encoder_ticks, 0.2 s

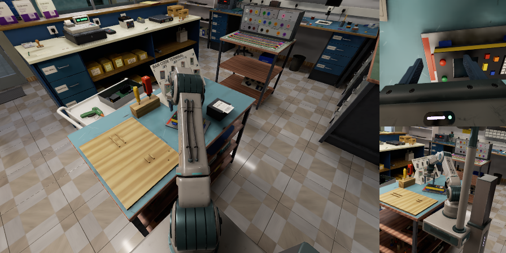R joints 42 57 11 62 -10 62 37, 593 -396 66, 0 0 -100, -93 -38 0, 80. Torso joints 550. Base. Camera -18 93 705, 51 -49 -70, -69 -72 0
2523,2692,2169,2751,1932,2759,2467,80,550,0,0,2048

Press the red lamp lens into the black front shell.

2523,2689,2169,2750,1933,2763,2466,80,550,0,0,2048
